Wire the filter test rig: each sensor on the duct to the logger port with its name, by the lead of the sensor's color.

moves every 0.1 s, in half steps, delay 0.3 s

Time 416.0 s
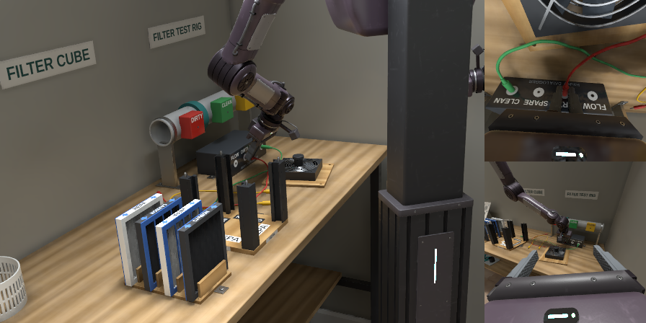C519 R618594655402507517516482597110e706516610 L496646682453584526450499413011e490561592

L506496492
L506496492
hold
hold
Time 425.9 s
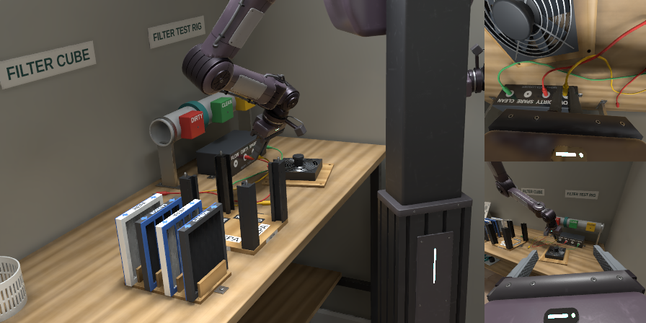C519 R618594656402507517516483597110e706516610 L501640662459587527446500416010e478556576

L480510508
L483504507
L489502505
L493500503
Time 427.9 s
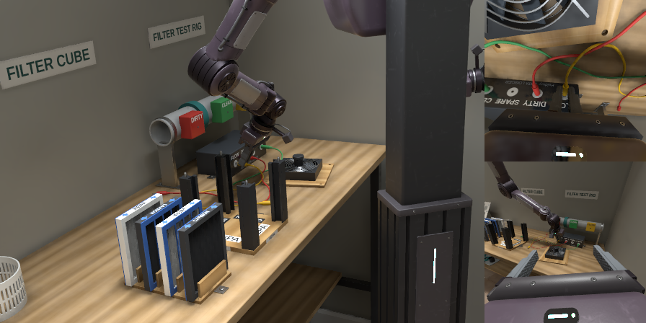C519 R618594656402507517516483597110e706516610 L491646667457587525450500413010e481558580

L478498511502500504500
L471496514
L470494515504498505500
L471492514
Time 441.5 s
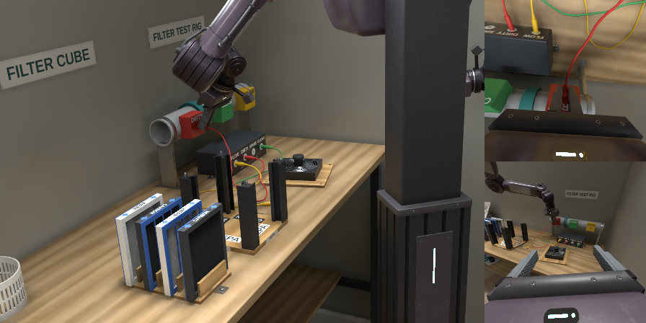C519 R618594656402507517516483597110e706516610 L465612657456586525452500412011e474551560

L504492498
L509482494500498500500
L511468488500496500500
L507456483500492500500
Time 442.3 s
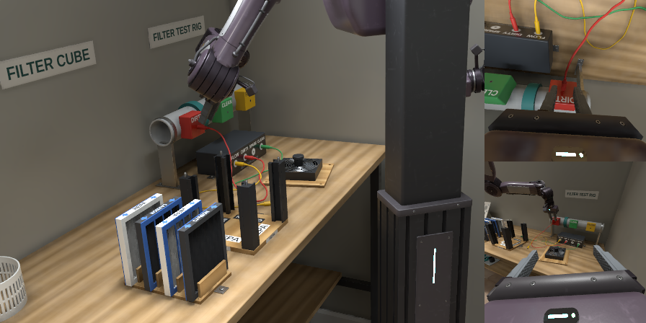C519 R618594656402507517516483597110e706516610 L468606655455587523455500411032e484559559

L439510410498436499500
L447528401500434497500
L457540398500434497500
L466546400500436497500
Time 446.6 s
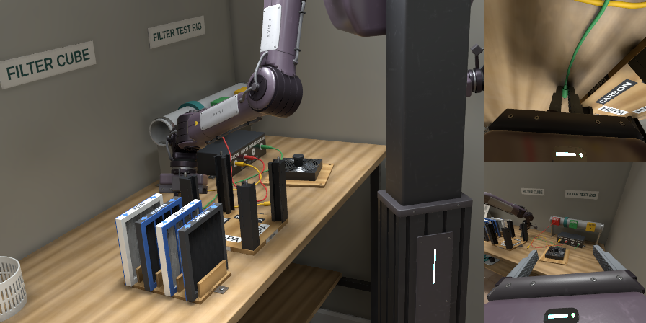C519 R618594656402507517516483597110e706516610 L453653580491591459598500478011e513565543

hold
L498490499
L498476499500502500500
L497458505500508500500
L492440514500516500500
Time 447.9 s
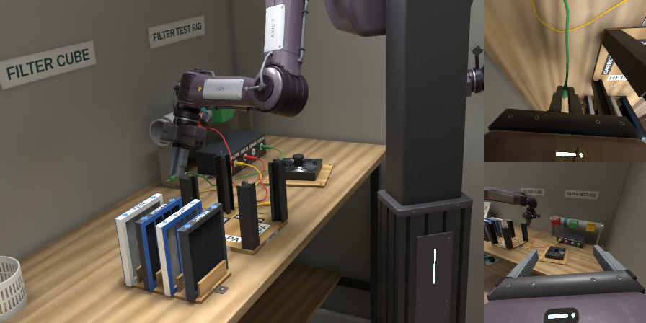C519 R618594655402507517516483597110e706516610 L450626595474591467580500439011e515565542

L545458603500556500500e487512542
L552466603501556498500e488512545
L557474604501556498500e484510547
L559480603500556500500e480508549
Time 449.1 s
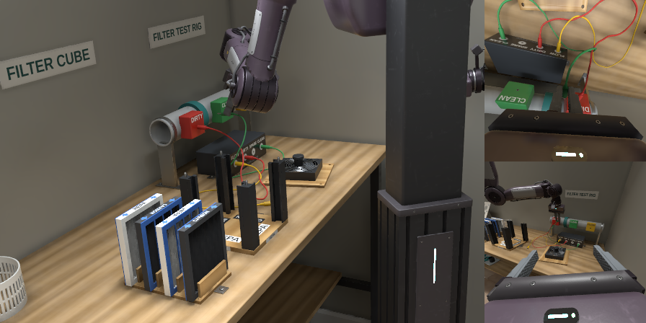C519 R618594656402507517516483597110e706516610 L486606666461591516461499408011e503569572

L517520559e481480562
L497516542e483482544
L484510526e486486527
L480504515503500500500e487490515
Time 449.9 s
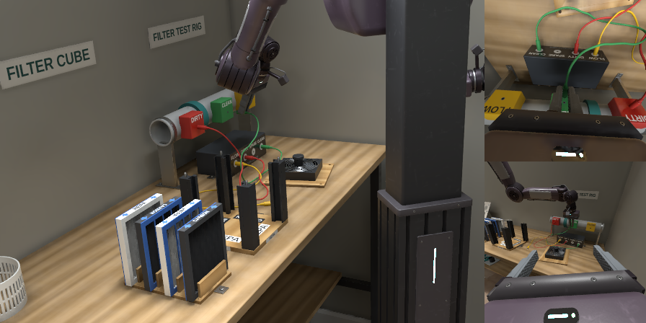C519 R618594655402507517516483597110e706516610 L494612691463591521450500414011e494562595

hold
hold
hold
hold
hold
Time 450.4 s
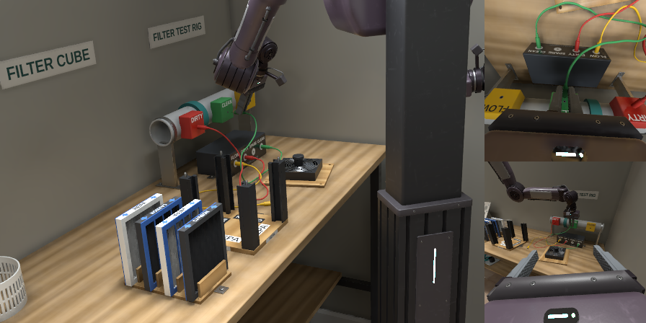C519 R618594656402507517516483597110e706516610 L492613691463591521450500414011e493562596

hold
hold
L497498498
L495498497
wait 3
L496500499
L490500500
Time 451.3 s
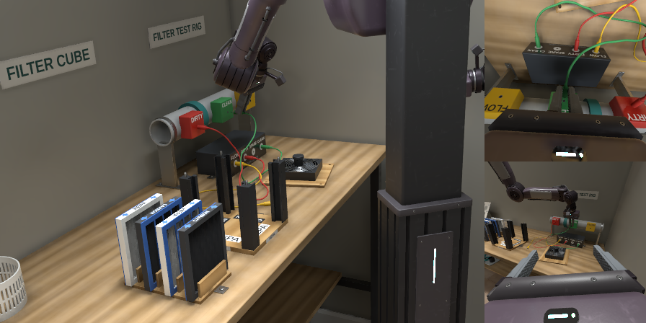C519 R618594656402507517516483597110e706516610 L492612691463591521450500414011e493562596

L486498502
L485498504
L488498504
L490498503
L485498504
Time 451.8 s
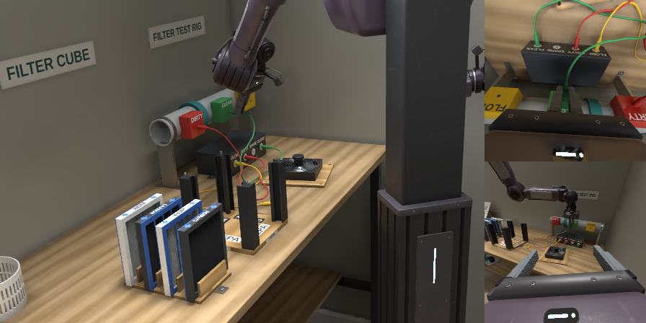C519 R618594656402507517516483597110e706516610 L490613692463591521450500414011e492561596

L477496508
L473496510502500504500
L469496512
L468494514
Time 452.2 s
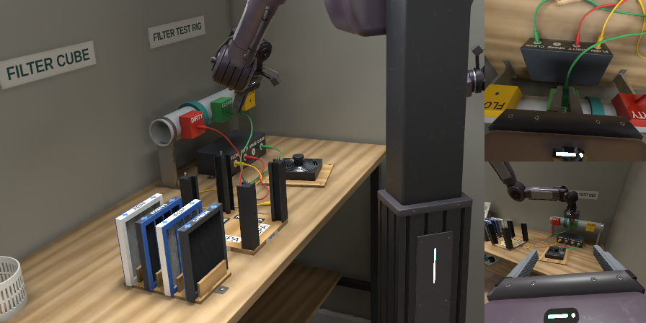C519 R618594656402507517516483597110e706516610 L489613693464591521449500414011e492561597

L469492512504498505500
L472496512
L473498510
L478498507505498503500
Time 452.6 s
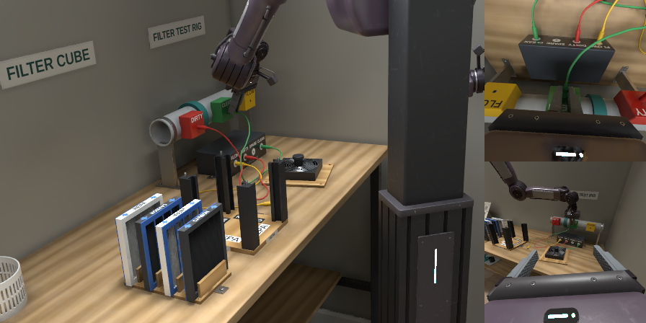C519 R619594655402507517516482597110e706516610 L486613694464591521448499414011e491560599

L485496504503498502500
L494498498502498501500
L502498494502500501500
L503498492
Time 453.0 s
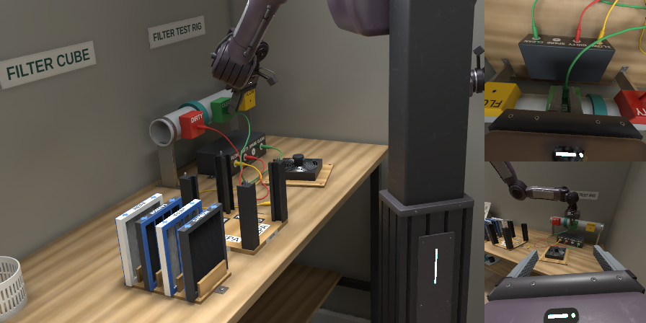C519 R619594655402507517516482597110e706516610 L486613694464591521449500414011e491559599

L503498492500500500500
hold
hold
L503498492500500500510
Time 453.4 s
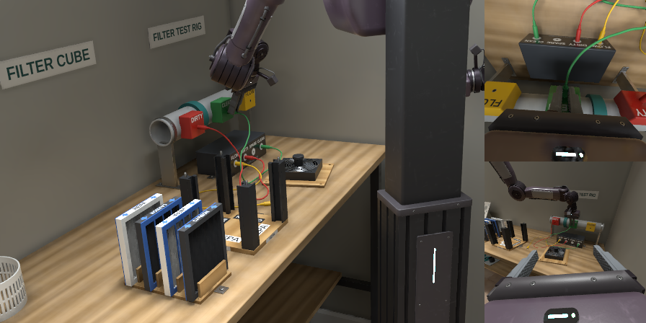C519 R617594656402507517515483597110e706516610 L486613694464591522449500414011e491560598

hold
hold
hold
hold
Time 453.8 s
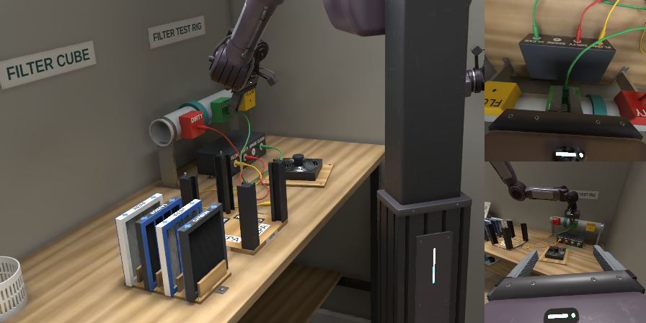C519 R618594656402507517516483597110e706516610 L486613694464591522449500414011e491560597

hold
L498498499498500499511
L501490498
L507480493
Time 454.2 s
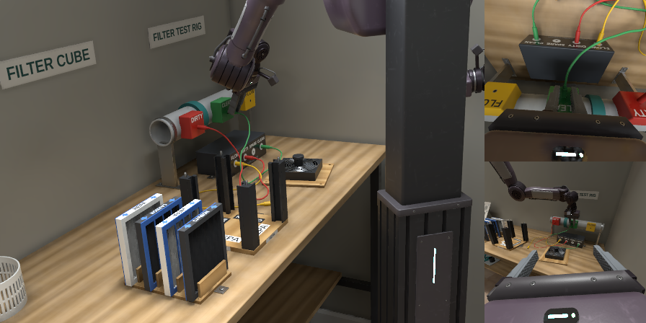C519 R618594655402507517516483597110e706516610 L487612693464591522449500414021e491560597

L516470487502504501500
L524462483502510501500
L532464476502524501500
L538472471500538503500
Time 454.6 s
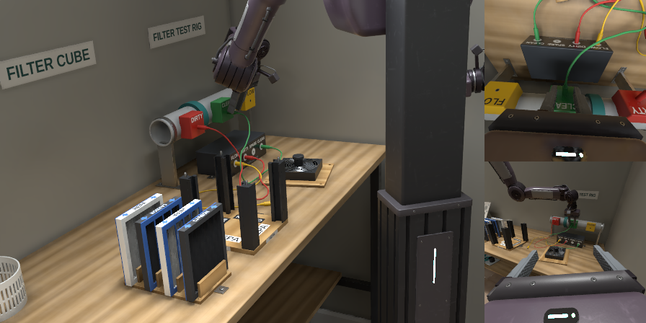C519 R618594656402507517516483597110e706516610 L488610693464591521449500414032e493561597

L541486463500550503500
L540498457502558501500e470498452
L536510449503564502500
L532516444502566501500
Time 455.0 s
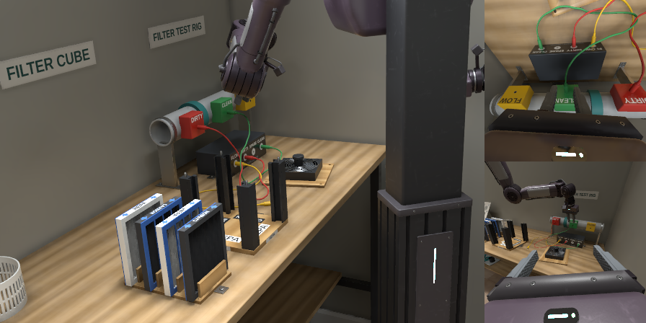C519 R618594655402507517516483597110e706516610 L495603689467590528435500424032e497565591

L530522440503566500500
L530524440503566500500
L527526438503568500500
L524528439504568498500
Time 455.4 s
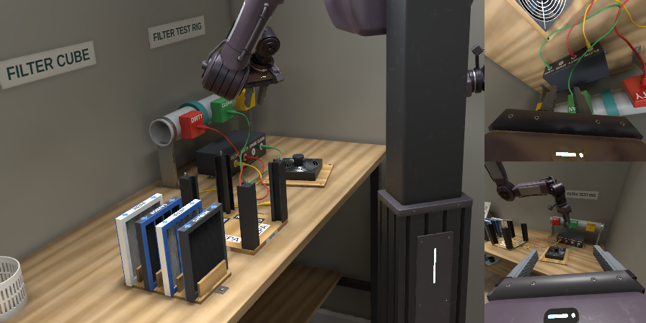C519 R618594656402507517516483597110e706516610 L504604679482589542407499462032e485561578

L519528438504566498500
L518530437504566498500
L516530436504566498500
L515530434504566498500
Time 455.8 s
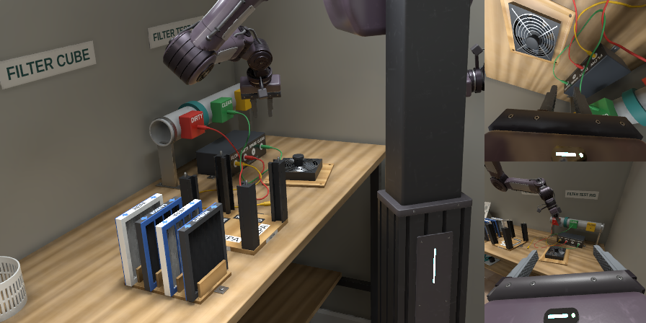C519 R618594655402507517516483597110e706516610 L510610666506588547401500512032e468546565

L511530432504566498500
L510530431502566497500
L508530430502566497500
L504530432502566497500
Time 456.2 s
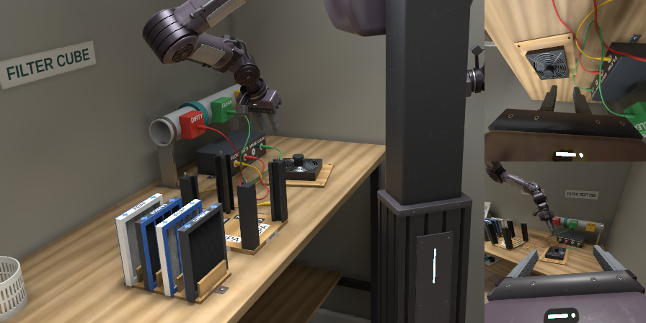C519 R618594655402507517516483597110e706516610 L514617652529587541419500559032e461534559

L501530430501566498500
L498530430500566497500
L494528429500566497500
L491528430501566496500
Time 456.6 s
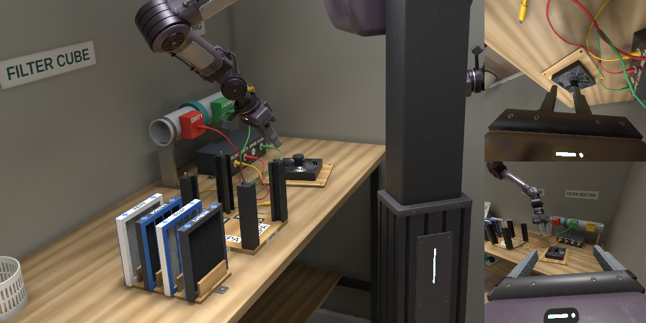C519 R618594656402507517516483597110e706516610 L516624637548585523457500590032e458529560

L484526430501566496500
L477524432500564497500
L471524440498558499500
L471526450498550499500
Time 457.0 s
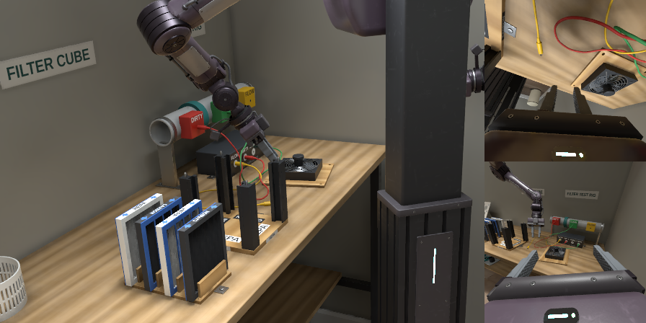C519 R618594656402507517516483597110e706516610 L514630622555584497506500600032e458531565

L480530466498536499500
L487532481498522499500
L494526491500510500500
L498520496
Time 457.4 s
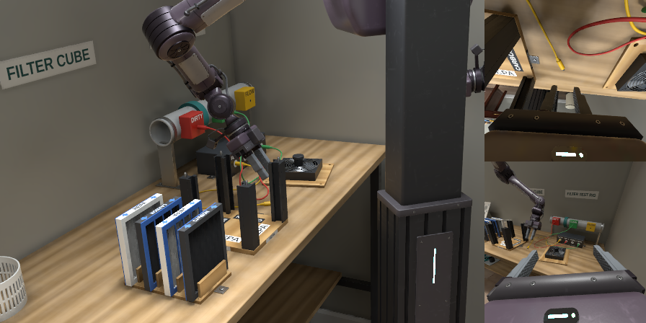C519 R618594656402507517516483597110e706516610 L509636609550582473548500588032e460535571

L498512499
L500504497
hold
hold
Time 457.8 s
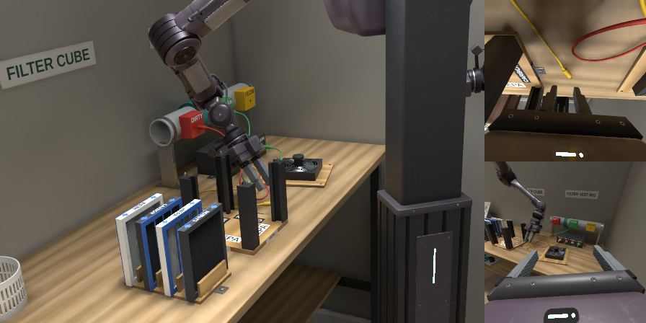C519 R618594656402507517516483597110e706516610 L507642607547582467557500582032e462539573

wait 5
L501500498
hold
hold
hold
L503512500500494500500
L506526499500486500500
L504534498500482500500
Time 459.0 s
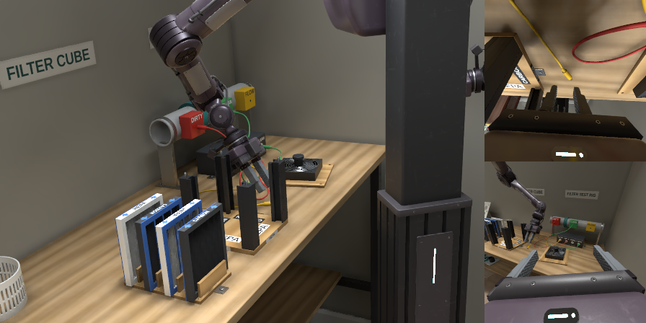C519 R618594656402507517516483597110e706516610 L507643606547582467557500582032e462539573

L503536500501482498500
L501532498501488498500
L501524498
L501514498
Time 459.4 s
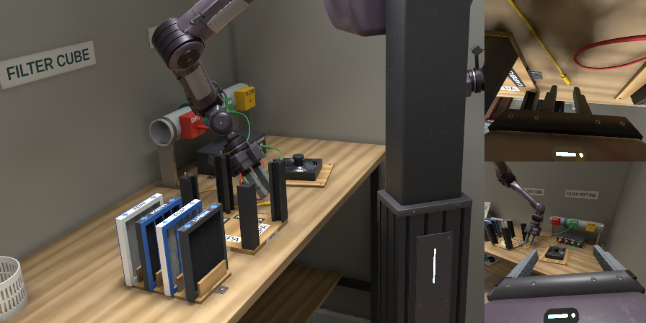C519 R618594656402507517516483597110e706516610 L508647607550582471549500587032e464541573

L500506500
hold
hold
L500500497500500500468
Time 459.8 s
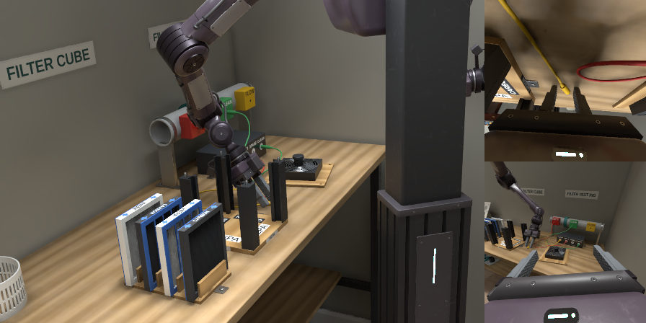C519 R618594655402507517516483597110e706516610 L508653606552582474545500589032e466544573

hold
L501498498
hold
hold
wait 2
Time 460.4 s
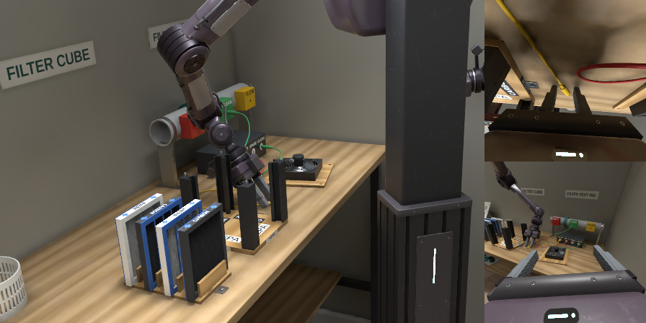C519 R618594655402507517516483597110e706516610 L508653607552582474545500589032e466544573

hold
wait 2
L498490499
L500476500500498500500
L503458510500494500500
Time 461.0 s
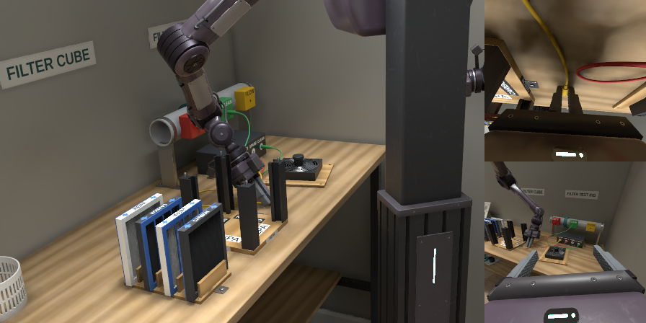C519 R618594656402507517516483597110e706516610 L508653607552582474545500589011e466544573

L505444521500486500500
L507436539500472500500
L510436556500458500500
L512440570500446500500
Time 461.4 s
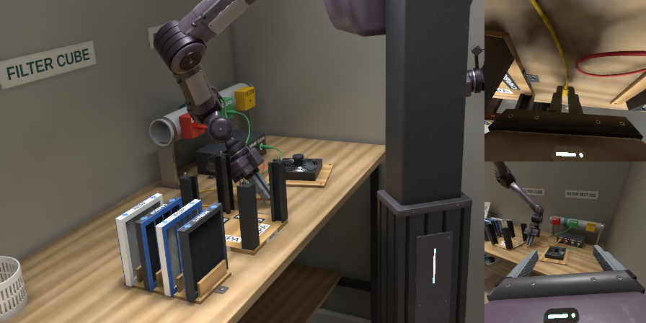C519 R618594656402507517516483597110e706516610 L508648608552582475543500590011e464541571

L512446577501438498500
L511454581501434498500
L512458584501432498500
L509462587500432500500
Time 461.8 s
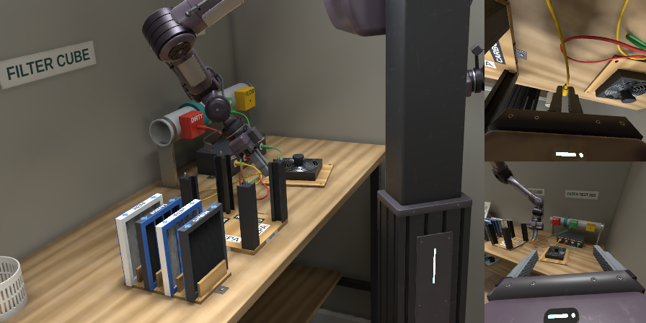C519 R618594655402507517516483597110e706516610 L510635620556582491514500599011e460534567

L509464587500432500500
L509466587501432498500
L506468588501432498500e525540488
L505470587500432500500
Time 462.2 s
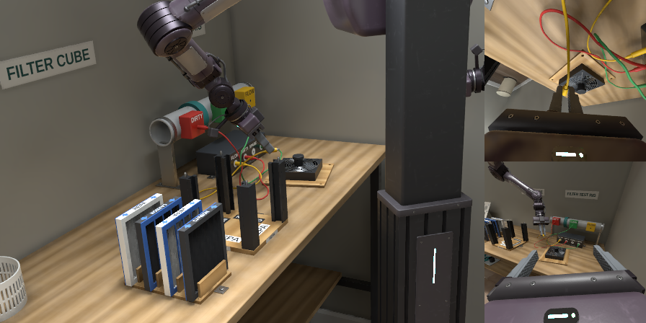C519 R618594655402507517516483597110e706516610 L512625639554582520465500594011e459532561

L504472584500432500500
L505474587502432501500
L505476587502432501500
L503478586500432500500
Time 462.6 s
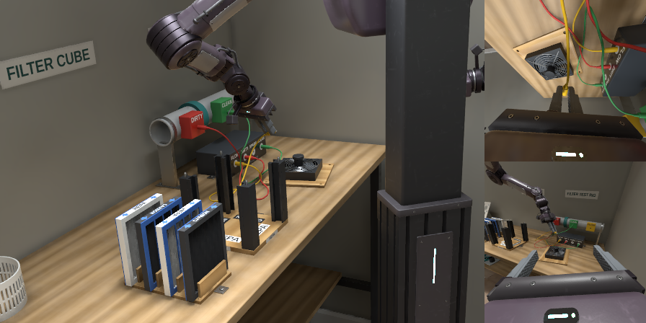C519 R618594655402507517516483597110e706516610 L514619658537582544423501564011e464539560

L502480584500432500500
L500480583502432501500
L502482580500432503500
L503486578499432502500
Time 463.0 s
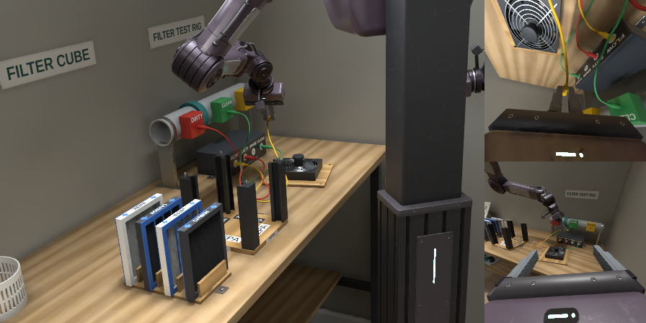C519 R618594656402507517516483597110e706516610 L514614678510582557401501517011e476554566

L502488580500434500500
L501492579502434501500
L500496576502434501500
L498500572500438500500
